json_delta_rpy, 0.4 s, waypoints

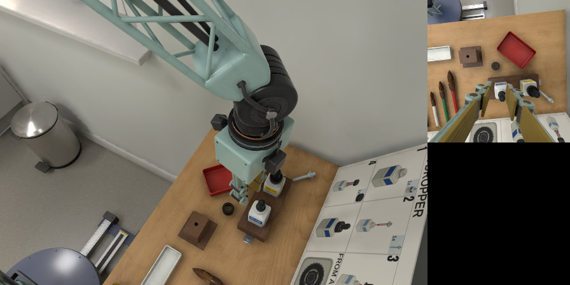R 639 552 1026, 0 0 -100, 24 97 0, 34. Camera 748 260 1689, -31 46 -83, 87 49 -4

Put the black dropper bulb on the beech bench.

{"arm": {"position": {"x": 36.0, "y": 5.5, "z": -9.0}, "rotation": {"roll": -0.1, "pitch": 0.1, "yaw": -8.7}}}
